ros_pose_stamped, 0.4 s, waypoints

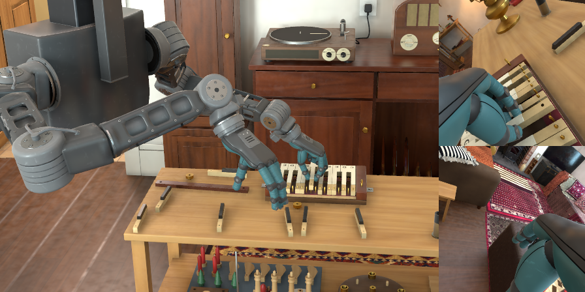R 588 -61 345, 0 0 -100, 100 0 0, 96, tips 15 -12 123, 21 106 124, 4 106 125, -13 107 122. L 300 574 58, 1 4 -100, -85 -52 -3, 8, tips 15 -36 124, 24 -58 125, 6 -59 125, -10 -43 55. Base. Camera 1409 -1121 1019, -60 69 -39, 76 64 -4
right_pose: {position: {x: 0.5877, y: -0.0608, z: 0.3450}, orientation: {x: 0.707, y: 0.707, z: 0.000, w: 0.000}}
right_gripper: {position: 0.0960}
right_thumb: {thumb_x: 0.0149, thumb_y: -0.0120, thumb_z: 0.1231}
right_index: {index_x: 0.0211, index_y: 0.1056, index_z: 0.1242}
right_middle: {middle_x: 0.0040, middle_y: 0.1063, middle_z: 0.1253}
right_ring: {ring_x: -0.0125, ring_y: 0.1067, ring_z: 0.1216}
left_pose: {position: {x: 0.3002, y: 0.5737, z: 0.0577}, orientation: {x: -0.873, y: 0.487, z: 0.004, w: 0.019}}
left_gripper: {position: 0.0077}
left_thumb: {thumb_x: 0.0147, thumb_y: -0.0358, thumb_z: 0.1241}
left_index: {index_x: 0.0240, index_y: -0.0581, index_z: 0.1252}
left_middle: {middle_x: 0.0057, middle_y: -0.0588, middle_z: 0.1247}
left_ring: {ring_x: -0.0099, ring_y: -0.0428, ring_z: 0.0552}
base: {forward: 0.0000, left: 0.0000, turn_left: 0.000}

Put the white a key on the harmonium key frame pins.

right_pose: {position: {x: 0.5876, y: -0.0607, z: 0.3449}, orientation: {x: 0.707, y: 0.707, z: 0.000, w: 0.000}}
left_pose: {position: {x: 0.3005, y: 0.5738, z: 0.0557}, orientation: {x: -0.873, y: 0.487, z: 0.004, w: 0.019}}
left_gripper: {position: 0.0000}
left_thumb: {thumb_x: 0.0167, thumb_y: -0.0502, thumb_z: 0.1193}
left_index: {index_x: 0.0227, index_y: -0.0519, index_z: 0.1230}
left_middle: {middle_x: 0.0059, middle_y: -0.0534, middle_z: 0.1224}
left_ring: {ring_x: -0.0099, ring_y: -0.0424, ring_z: 0.0554}
